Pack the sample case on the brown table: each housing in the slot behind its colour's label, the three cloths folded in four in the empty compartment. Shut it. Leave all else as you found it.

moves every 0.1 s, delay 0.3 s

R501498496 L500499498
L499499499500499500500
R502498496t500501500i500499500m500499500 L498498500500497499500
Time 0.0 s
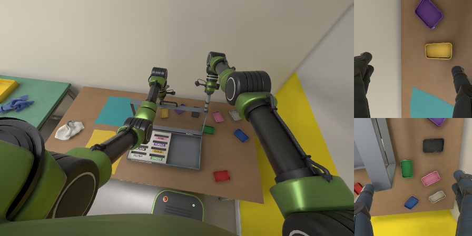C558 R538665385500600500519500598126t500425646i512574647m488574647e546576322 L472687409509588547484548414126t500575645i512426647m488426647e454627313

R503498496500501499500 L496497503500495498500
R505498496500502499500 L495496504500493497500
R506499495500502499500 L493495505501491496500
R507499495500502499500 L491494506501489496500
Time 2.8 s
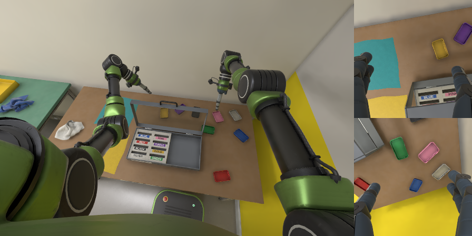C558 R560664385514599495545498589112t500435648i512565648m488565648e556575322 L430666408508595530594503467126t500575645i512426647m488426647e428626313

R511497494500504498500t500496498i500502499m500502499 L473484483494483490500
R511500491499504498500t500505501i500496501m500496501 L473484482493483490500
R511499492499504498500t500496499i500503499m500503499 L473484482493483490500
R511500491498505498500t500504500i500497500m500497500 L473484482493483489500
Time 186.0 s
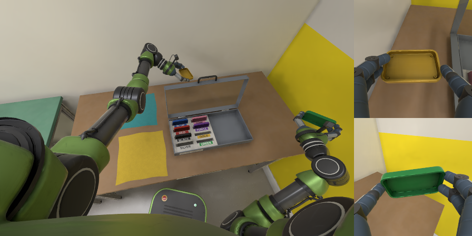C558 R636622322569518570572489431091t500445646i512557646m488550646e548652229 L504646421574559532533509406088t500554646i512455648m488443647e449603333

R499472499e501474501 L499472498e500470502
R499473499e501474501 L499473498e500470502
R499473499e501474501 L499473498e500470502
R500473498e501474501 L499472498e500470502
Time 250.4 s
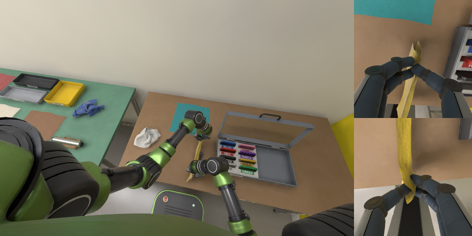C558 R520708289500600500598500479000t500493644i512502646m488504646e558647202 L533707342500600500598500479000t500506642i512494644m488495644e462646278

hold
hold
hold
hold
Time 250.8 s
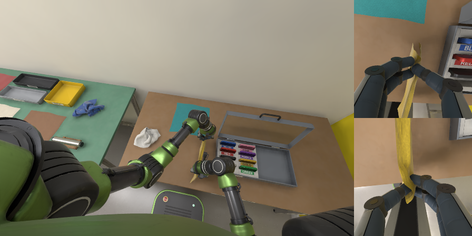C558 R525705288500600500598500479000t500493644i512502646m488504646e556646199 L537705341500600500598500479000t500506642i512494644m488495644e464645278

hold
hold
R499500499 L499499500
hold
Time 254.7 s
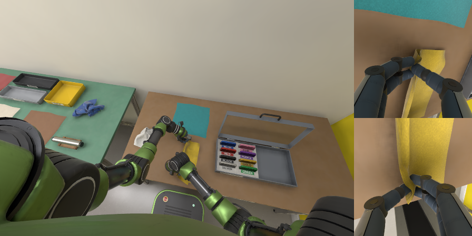C558 R496731294529595493593470480000t500493644i512502646m488504646e551652230 L508730347535593492591464480000t500506642i512494644m488495644e451647280

R485506502499500498500 L486506503500500497500
R487505502 L487505502
R491504502500500499500 L490504501499500499500
R495502500
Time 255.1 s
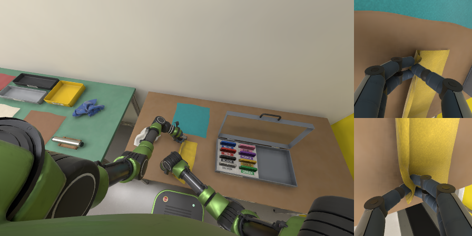C558 R489734296533594493592467480000t500493644i512502646m488504646e545651237 L501734349540591491589459481000t500506642i512494644m488495644e449646284

L499500500500500500500
hold
hold
hold
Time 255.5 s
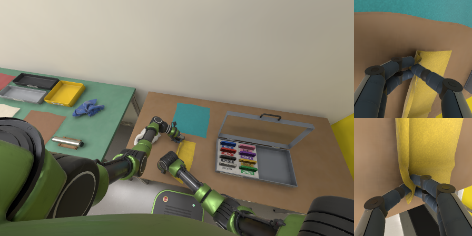C558 R487735296534594492592466480000t500493644i512502646m488504646e543651239 L499735349541591490589458481000t500506642i512494644m488495644e448645286

hold
hold
R502500499 L501499499
hold
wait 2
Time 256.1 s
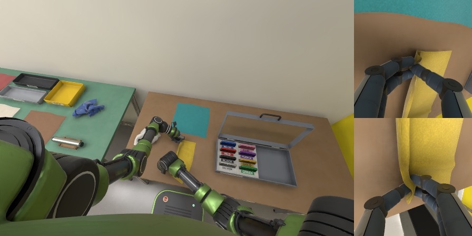C558 R487735297533594493592466480000t500493644i512502646m488504646e543651239 L499735349541591490589458481000t500506642i512494644m488495644e448645286

R500499499
Rt500522487i500483490m500483490 Lt500484491i500513494m500512494
R499498499t500506496i500498497m500498497 L500499499t500497498i500501499m500500499
R498499500t500491501i500513500m500512500 L499499500t500511502i500490502m500489502
R497499500t500487502i500516501m500515501 L497499500t500514503i500487502m500486502
R496500500t500485502i500517501m500516501 L495499500t500515503i500487502m500486502
R494499500t500492501i500509501m500508501 L494499500t500507502i500493501m500493501
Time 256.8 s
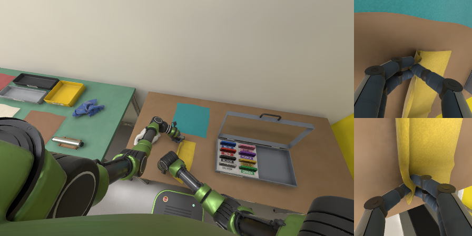C558 R487735297533594492592466480000t500493644i512503646m488504646e543651238 L499735349541591491589458481000t500506642i512494644m488495644e448645286

R493499501i500503500 L493499501i500498501
R491499502t500501500 L491499501
R489500502t500501500m500499500 L489499501
R488499502 L488499502
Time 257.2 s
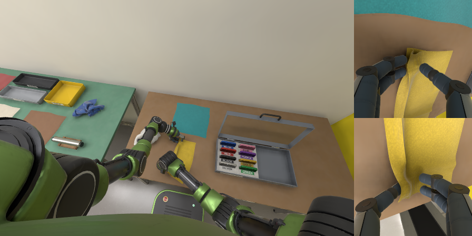C558 R485735297533594492592466480023t500479645i512519647m488520646e542651239 L498735350541591491589458481022t500520645i512481646m488481647e448645286

R487498502 L487498502
R487496502500500503500 L487496502501500502500
R487494502501500506500 L488494502501500505500
R490490501502500508500 L489490501502500508500
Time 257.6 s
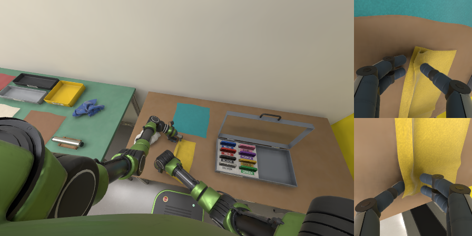C558 R481734298534594493592466480022t500480645i512520647m488519647e538650242 L493735351541591491589458481023t500520646i512481647m488481647e446645287

R493486500502500508500 L492485501502500509500
R496480500502500508500 L496479500502500509500
R499476499502500508500 L499475499502500508500
R501475499502500508500 L501474499502500508500
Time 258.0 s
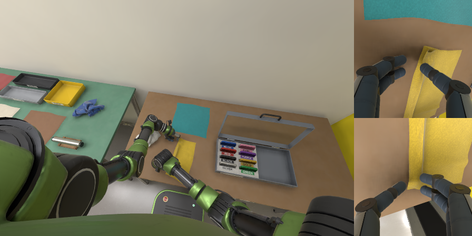C558 R477732299527596494594472480022t500480645i512520647m488519647e540650241 L489732352535593492591464480022t500520646i512481647m488481647e446646282

R501477499502500508500 L502477499502500508500
R501485499 L501485499
R501493499501500503500
hold
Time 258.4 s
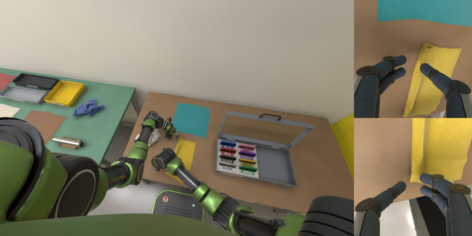C558 R476725299519598496596481479022t500480645i512520647m488519647e543651238 L488725352527596494594472480022t500520646i512481647m488481647e446648278

hold
hold
R502499499501497499500t500495500i500504500m500504500 L500498498502502501500t500504500i500496500m500496500
R505499499502495499500t500488500i500511500m500511500 L500498498504505501500t500511500i500489500m500489500
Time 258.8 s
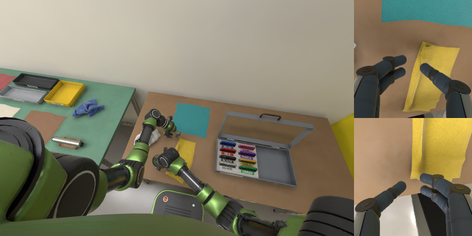C558 R476722299514599497597486479022t500480645i512520647m488519647e545652236 L488722352522597495595477480022t500520646i512481647m488481647e446648276

R508498499503491498500t500489500m500511500 L500497497506508501500
R510498499505488497500 L500496497507511501500
R511497499506486497500 L499495497509513501500
R512497499506484496500 L498495496510515501500
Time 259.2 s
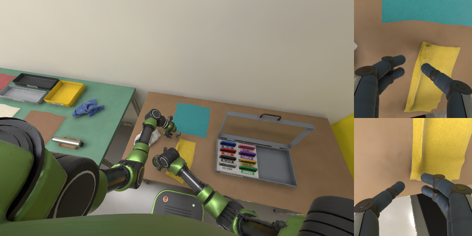C558 R476721299514599498597486481030t500475645i512523647m488523647e546652236 L488721352522598496595478477030t500524646i512477647m488477647e446649275

R513496499506483496500 L498494496511516501500
R513496500507483496500 L499494496511516501500
R513497500507483496500 L499494496511516501500
R512496500507482496500 L499495496511516501500
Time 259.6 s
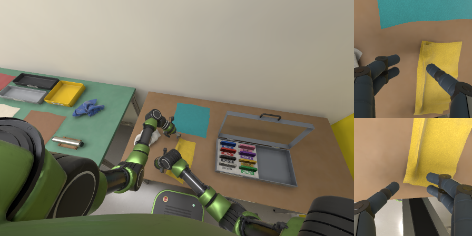C558 R480721300518598507598483496045t500468645i512530647m488530647e548652234 L487720351520598503590482461044t500531646i512470647m488470647e446649273

R511496500507482496500 L499495496510517501500
R511496500506482497500 L499495496510517501500
R511497501506483497500 L499496495511516501500
R512497500506483496500 L499496495511516501500
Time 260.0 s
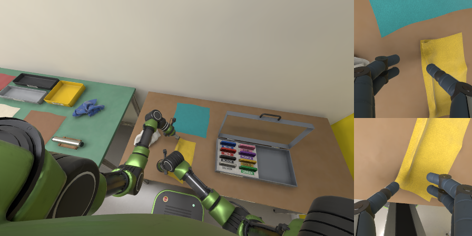C558 R485719300519596520596477516045t500468645i512530647m488531647e551652231 L487718350521597512581490442044t500531646i512470647m488470647e446650270

R512497500507483496500 L499496495511516500500
R512497500507483496500 L499496496511516500500
R511498500507483496500 L498498495511516501500
R511498501507482496500 L499498496512516501500
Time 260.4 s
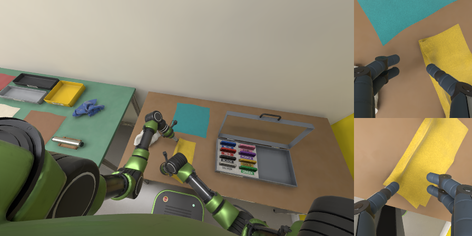C558 R489718301518593532588471536045t500468645i512530647m488531647e555652227 L486717349524595522565501424044t500531646i512470647m488470647e445651266

R511498500506482496500 L498499496512516501500
R512498500506482496500 L498499496511515500500
R511498500506483495500 L498499495511515500500
R512498500507483495500 L498499495511516500500
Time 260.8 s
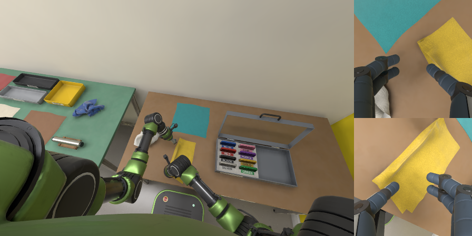C558 R493717302513589544577463552045t500468645i512530647m488531647e558651223 L486716348528591530549513414044t500531646i512470647m488470647e444651262

R511498501507483496500 L498499495511516501500
R511498500506482496500 L498499495511516501500
R511498500506482495500 L499499495511516501500
R510498500506482495500 L499499495511516501500
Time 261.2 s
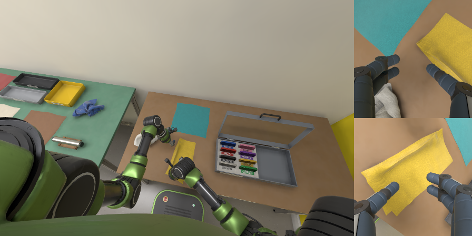C558 R496717303509585552564456562045t500468645i512530647m488531647e560651221 L485716347534587535534524409044t500531646i512470647m488470647e444651260

R510499500506483495500 L499499495511516501500
R510499500506483495500 L498499495511516501500
R510498500506483495500 L498499495511516501500
R510498500506482495500 L498499495510517501500
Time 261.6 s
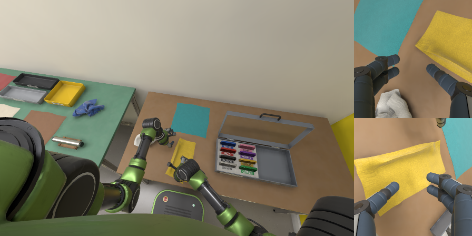C558 R500716303501581559547448571045t500468645i512530647m488531647e562650217 L485715346540583539515537408044t500531646i512470647m488470647e443652256

R509498501506482495500 L498499495510517502500
R508499501506482495500 L499499495510517502500
R508499501506482495500 L499499495510516502500
R508499501506482495500 L499499495510517502500
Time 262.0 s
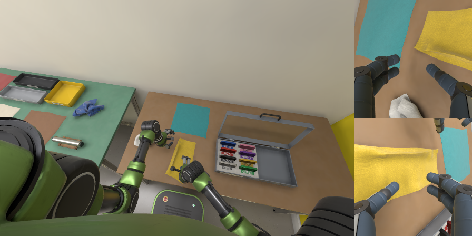C558 R503716304492576564528440575045t500468645i512530647m488531647e564649213 L484715345548578541496549413044t500531646i512470647m488470647e443652253

R508498501506483495500 L499499495509517502500
R508498501506483494500 L499499495509517502500
R508498501506483494500 L499499495509517502500
R507499502505482494500 L499499495509517502500
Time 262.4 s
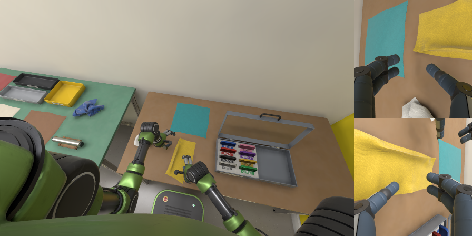C558 R506715305481573566507434575045t500468645i512530647m488531647e565648210 L484715343554574540478558422044t500531646i512470647m488470647e442652251

R507499502505482494500 L499499495509517502500
R507499502505482494500 L499499495509517503500
R506499501505482494500 L499499495509517503500
R506500501505482494500 L499499495509517503500
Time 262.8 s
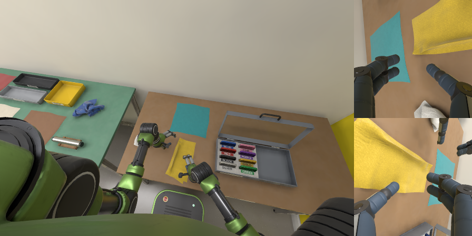C558 R509715305472570566486429569045t500468645i512530647m488531647e565648207 L484715342561571535461566436044t500531646i512470647m488470647e442652249

R506500501505483494500 L500500495509517502500
R506500502505483494500 L500500495509517502500
R505500502505483494500 L500500495509517503500
R504500502505482494500 L499499495508517503500
